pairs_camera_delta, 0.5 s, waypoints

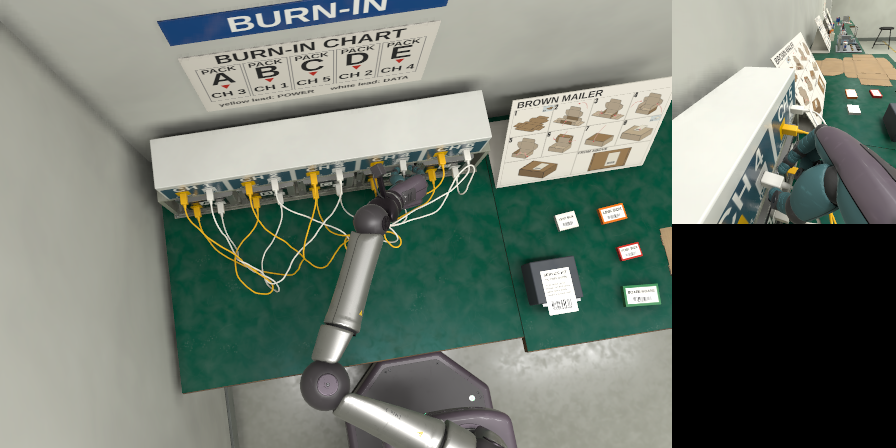R 167 -132 1427, -9 -48 87, 99 -14 3, 8, tips 15 30 124, 16 64 126, 6 43 74, -10 40 66, -22 39 59. Base. Camera 1581, 0 -19 -98

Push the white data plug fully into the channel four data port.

position x=+0 y=-3 z=+7 rotation rx=+0.1 ry=+0.0 rz=+0.0 grip=-8 thumb thumb_x=+0 thumb_y=+7 thumb_z=-2 index index_x=+1 index_y=-10 index_z=-2 middle middle_x=+0 middle_y=+0 middle_z=-1 ring ring_x=+0 ring_y=+0 ring_z=-1 little little_x=+0 little_y=+0 little_z=+0 | base forward=+0 left=+0 turn_left=+0.0
